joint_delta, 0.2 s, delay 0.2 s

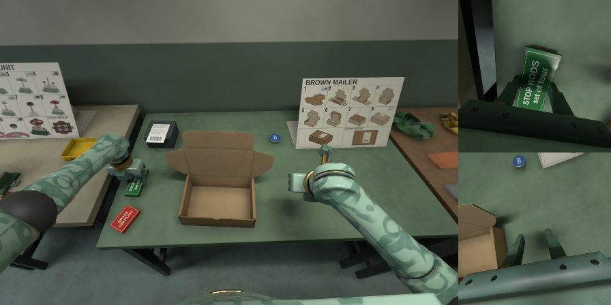R joints 9 33 -28 126 45 -107 80, 416 -233 158, 53 -5 -85, -11 -99 0, 40. L joints 50 26 -52 41 78 -85 27, 531 341 16, -1 -1 -100, -9 -100 1, 54. Torso joints 438. Base. Camera 113 -3 672, 64 -3 -76, -4 -100 0

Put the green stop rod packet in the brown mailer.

R500500500500500500500500 L488595516740576340639495 B500500500
